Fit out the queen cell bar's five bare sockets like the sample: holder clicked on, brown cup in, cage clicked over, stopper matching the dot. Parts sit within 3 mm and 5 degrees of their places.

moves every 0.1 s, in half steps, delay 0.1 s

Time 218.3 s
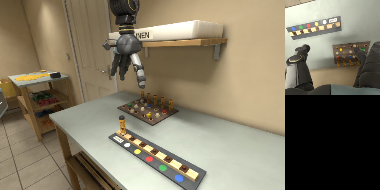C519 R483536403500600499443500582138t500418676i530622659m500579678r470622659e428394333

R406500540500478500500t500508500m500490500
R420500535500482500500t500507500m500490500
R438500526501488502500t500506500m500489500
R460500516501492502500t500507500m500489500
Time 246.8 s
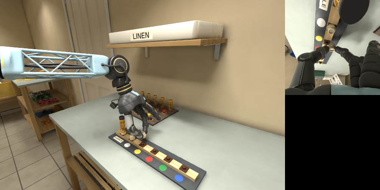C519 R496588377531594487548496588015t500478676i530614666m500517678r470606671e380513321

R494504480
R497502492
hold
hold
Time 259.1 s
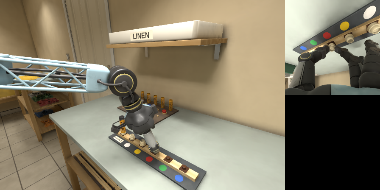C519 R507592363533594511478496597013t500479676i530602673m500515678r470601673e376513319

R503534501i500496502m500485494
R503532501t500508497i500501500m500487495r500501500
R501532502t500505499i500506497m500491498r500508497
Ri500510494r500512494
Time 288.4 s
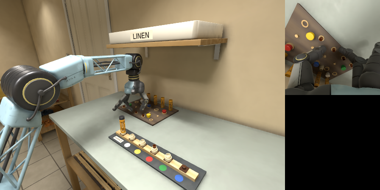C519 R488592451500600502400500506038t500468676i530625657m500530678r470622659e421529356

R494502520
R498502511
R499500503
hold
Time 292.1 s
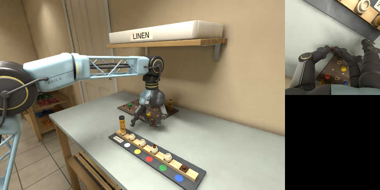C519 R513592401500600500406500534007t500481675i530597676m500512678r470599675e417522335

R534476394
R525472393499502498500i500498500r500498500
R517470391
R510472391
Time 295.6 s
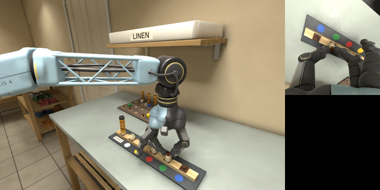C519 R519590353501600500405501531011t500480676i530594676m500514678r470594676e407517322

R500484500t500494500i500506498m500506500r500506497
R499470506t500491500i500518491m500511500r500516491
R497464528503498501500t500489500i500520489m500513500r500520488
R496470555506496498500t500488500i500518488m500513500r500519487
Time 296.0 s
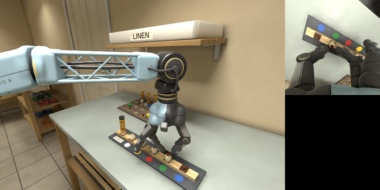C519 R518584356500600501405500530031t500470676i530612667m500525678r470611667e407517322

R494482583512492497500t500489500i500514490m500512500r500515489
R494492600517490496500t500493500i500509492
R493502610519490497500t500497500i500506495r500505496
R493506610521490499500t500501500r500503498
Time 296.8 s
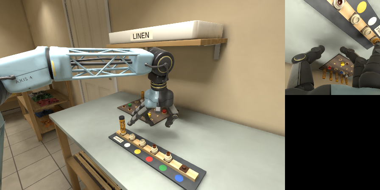C519 R515585396502597524402498517049t500463676i530624657m500535678r470622659e411519327

R489514608522490497500r500504496
R486512610522490497500r500505496
R485512608522490497500
R480508609522490500500
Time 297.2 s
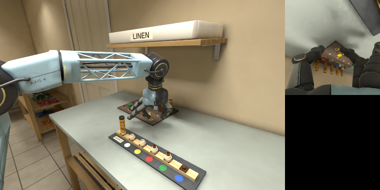C519 R513587418501593537401497510049t500463676i530624657m500535678r470624658e414520330

R481502606522488500500r500501499
R485494605522488500500
R497480605523490499500
R507474605523490502500
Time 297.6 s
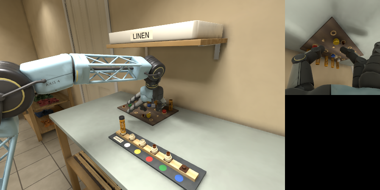C519 R509586440497587550400496502049t500463676i530624657m500535678r470625657e420523335

R520470604523490502500e554530539
R526472602523490502500
R530474605520492501500
R533476602516494502500
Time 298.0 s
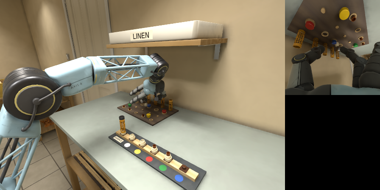C519 R515579463492579561400494494049t500463676i530624657m500535678r470625657e432530344

R530482597
R527488585
R522498567
R518506546
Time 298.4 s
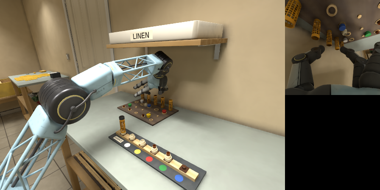C519 R519578478491577563400494493049t500463676i530624657m500535678r470625657e443541356

R509510525
R504508509
R501504502
R502500499502500499500
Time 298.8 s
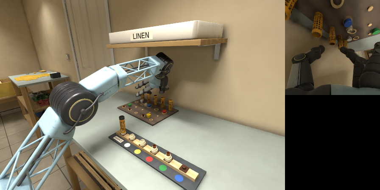C519 R521579482491577563400494493049t500463676i530624657m500535678r470625657e445543359

R500500500
hold
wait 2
R498518501t500502500m500497500
R497536502t500505500m500494500
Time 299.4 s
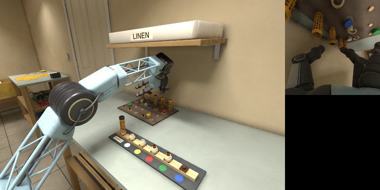C519 R521579482491577564400494493049t500463676i530624657m500535678r470625657e445543358

R498544504t500505500
R500536500t500505500m500494500
R502524499t500505500m500494500
R501512497t500505500m500494500
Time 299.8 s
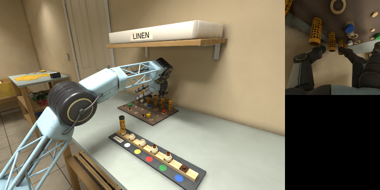C519 R520587482491577564400494493037t500468676i530624657m500528678r470625657e445543357

R500504500t500505500m500494500
R500502500t500505500m500494500
Rt500505500m500494500
Rt500505500m500494500
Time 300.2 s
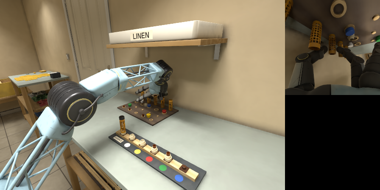C519 R520588482491577564400494493022t500474676i530624657m500520678r470625657e445543357

Rt500505500m500494500
Rt500506498i500499501m500489496r500498501
Rt500520492i500494505m500469484r500495504
Rt500532484i500493506m500452469r500493506
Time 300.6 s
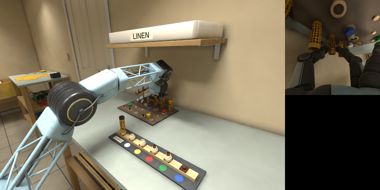C519 R520588482491577564400494493017t500477676i530623659m500517678r470622659e445543357

Rt500535481i500492506m500450465r500492506
R500490500t500536481i500492506m500449466r500492506
R502472499i500492506r500492506
R493460493500502500500i500492505r500492505
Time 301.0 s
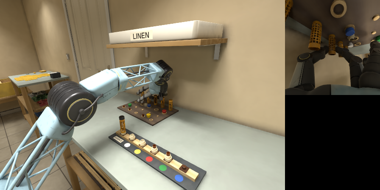C519 R520587482491577564400494493016t500478675i530614665m500517678r470614665e445543357

R476456478500506500500i500492505r500492505
R457462456500510500500i500492505r500492505
R448472438500516500500i500492505r500492505
R446482425500520500500i500492504r500492505
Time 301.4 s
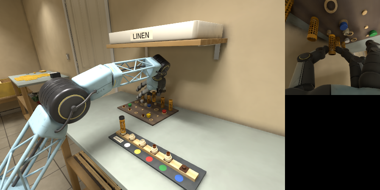C519 R515579476494576564400494498016t500478675i530605672m500517678r470605671e435533349

R449486414500522500500r500492504
R455484405498522501500
R464484397498522501500i500496502
R469482391498524501500
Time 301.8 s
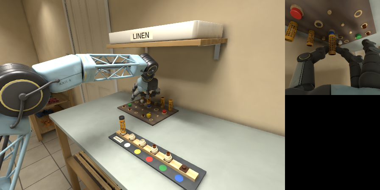C519 R505577459504576565401494514016t500478675i530598675m500517678r470596676e414521335

R477480384498524501500i500497501r500498501
R484478384498524501500
R491478384498526501500
R496480383498526501500
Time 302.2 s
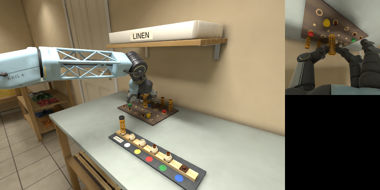C519 R501573436516576563405494531016t500478675i530594676m500517678r470595676e394515325

R499480386497524499500
R504482385497524499500
R504484385498522501500
R507486383498518501500
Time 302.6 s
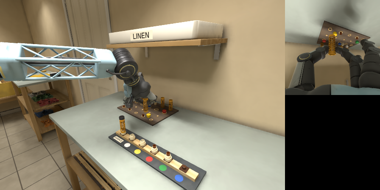C519 R501569413527576559412494547016t500478675i530594676m500517678r470594677e378513319

R511490381498512501500
R512492383
R514500383
R515508385
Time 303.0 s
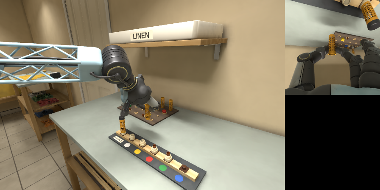C519 R503567389531576557415494553016t500478675i530594676m500517678r470594677e371513316

R515520392
R512528401
R512530423
R510530446
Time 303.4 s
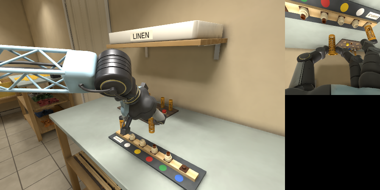C519 R506571368530576557415494553016t500478675i530594676m500517678r470594677e370513315

R506522470
R503514486
R499508496
hold
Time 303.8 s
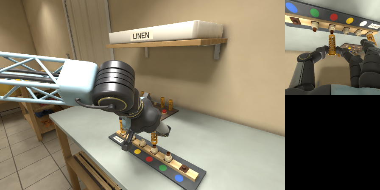C519 R507575362530576557415494553016t500478675i530594676m500517678r470594677e371513315

hold
hold
R502508503
R503514505
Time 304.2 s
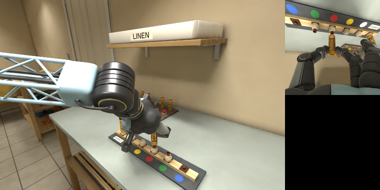C519 R507576362530576557415494553016t500478675i530594676m500517678r470594677e371513315

R502516503
R498512501
R498514501
R500520500
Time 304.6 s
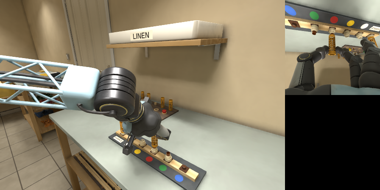C519 R507579363530576557415494553016t500478675i530594676m500517678r470594677e372513315

R502524499
R502522499
R501520502
R501520502
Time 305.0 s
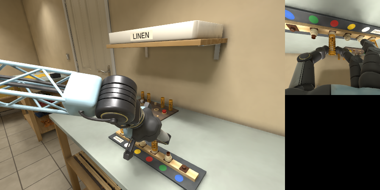C519 R507583363530576557415494553015t500478675i530594676m500517678r470594677e372513315

R502526503498500501500
R502530503
hold
R502528503
hold
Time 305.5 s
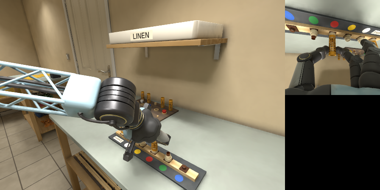C519 R507583363531576557415495553015t500479674i530594676m500518677r470594677e372513315

hold
R502512503t500529486i500499501m500454472r500498500
R503502501t500524490i500496502m500460479r500496501
R503500501t500519493i500493503m500467484r500494502
R501500502t500514495i500493503m500475489r500493503
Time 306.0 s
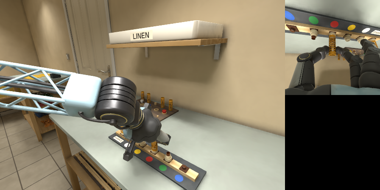C519 R507583362530577557415494553016t500479675i530592677m500518678r470591677e372513315

R501498502t500508498i500495502m500483494r500495502
R503496501t500505499i500500499m500489496r500501500
R503496501t500504499i500504498m500491497r500505498
R503494501t500504499i500509496m500492497r500509496
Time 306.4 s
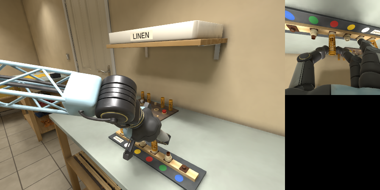C519 R507583362530577557415494553018t500477676i530587679m500519678r470588679e372513315

Rt500503499i500512495m500493498r500511495
Ri500513494r500513494
Rt500502499i500513494m500494498r500513494
R501496502i500511494r500511494
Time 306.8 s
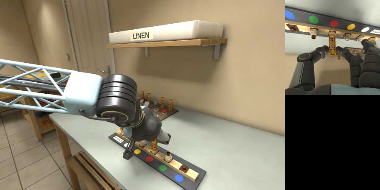C519 R507582362530577557415494553019t500477676i530601673m500519679r470601673e372513315

Ri500509495m500494498r500509495
Rt500502500i500507495r500507495
Ri500506496m500495499r500506496
Rt500501500i500501499m500498499r500501499
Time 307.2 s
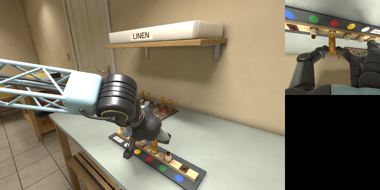C519 R507582363530577557415494553020t500476676i530613666m500519679r470613666e372513315

R502500499t500500499i500496502m500499500r500497502
R500502500i500496503m500501500
Rt500499500r500497502
R500492500t500498500i500499501m500501500
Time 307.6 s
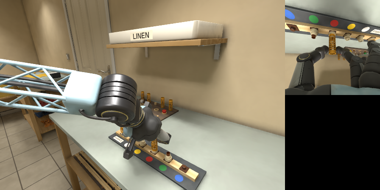C519 R507582363530577557415494553021t500476675i530610668m500520679r470611668e372513315

R500474500m500501499
R502458503t500494500i500501500m500505499r500501500
R507452507t500492500i500508494m500509499r500507495
R520466523t500491500i500511492m500510500r500510492
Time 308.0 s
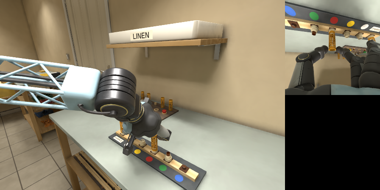C519 R508575363530577557415494553031t500471676i530613667m500525678r470612667e372513315

R536486544t500495500i500509492r500511492
R551508567t500498500i500509492r500508493
R561520582i500508493r500505496
R562528591i500509492r500503497
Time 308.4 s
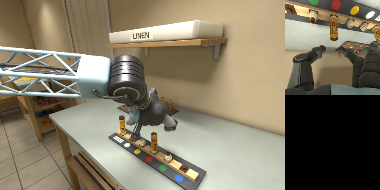C519 R515574373530577556415494553042t500466676i530618663m500531678r470622659e383513317

R558530596i500507493
R550526601501498497500i500503497r500501499
R540522605499494498500i500503498
R527518611497486502500i500503497
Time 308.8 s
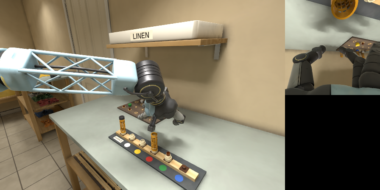C519 R526580392529577556415494552042t500466676i530622660m500532678r470624657e398515322

R515514614492476503500
R502512616491468504500i500501499e583524532
R491510614488464503500
R482510612488464503500
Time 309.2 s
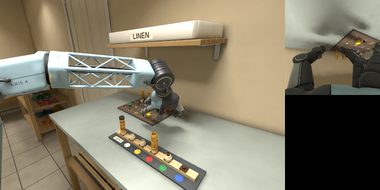C519 R528583415517581555407494536042t500466676i530625657m500532678r470625657e414520329

R473508613488464503500
R466510613489464502500
R464512610488462500500
R460512610488462500500
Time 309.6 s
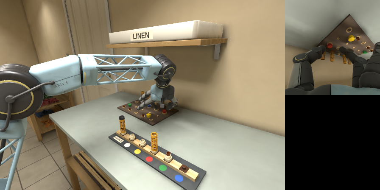C519 R523585437502587550401495512042t500466676i530625657m500532678r470625657e427527340

R458512608486464500500
R456514608487464499500
R453516607486464497500
R456514601489466498500
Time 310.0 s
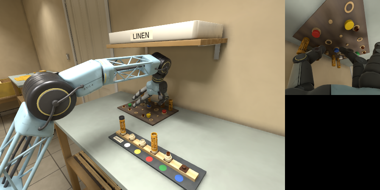C519 R514587459490591540401496487042t500466676i530625657m500532678r470625657e437537355

R457514595489470498500
R464512576493478497500
R470512560496488498500
R481506536
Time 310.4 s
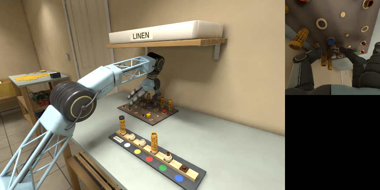C519 R506590476485594531405496468042t500466676i530625657m500532678r470625657e441547370

R490504521
R495504508
hold
hold
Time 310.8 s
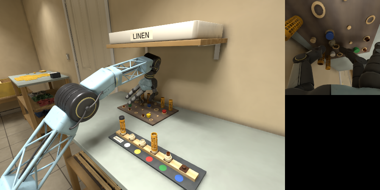C519 R504591480486594531405496468042t500466676i530625657m500532678r470625657e441548371

R500498500
hold
hold
hold
R500498500500496500500
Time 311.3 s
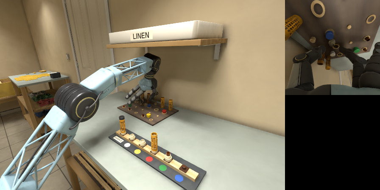C519 R504591480485594531405496468042t500466676i530625657m500532678r470625657e441548371

R502496499500492500500
R502498499500492500500
R502498499500494500500
R502500499500496500500
